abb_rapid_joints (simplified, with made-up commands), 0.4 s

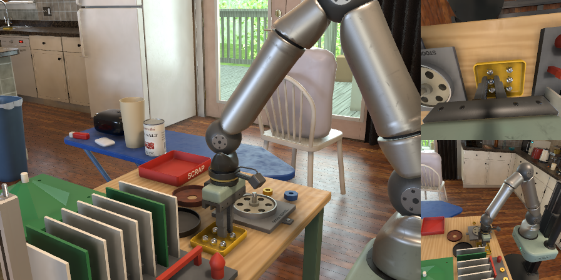R joints 1 20 13 128 -9 33 19, 421 76 24, 0 0 -100, -1 100 0, 15. Torso joints 365. Base. Camera -58 817 533, 54 -78 -32, -83 -56 -2
MoveAbsJ [0.6,20.1,13.5,127.9,-9.0,32.8,19.2], v10, fine, tool0;
g_MoveTo 14.7;
Set_torso [365.4];
Set_base [0.0,0.0,0.0];

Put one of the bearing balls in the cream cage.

MoveAbsJ [2.7,12.5,13.7,125.5,-4.7,42.4,19.4], v200, fine, tool0;
g_MoveTo 11.7;
Set_base [0.0,-0.1,0.0];
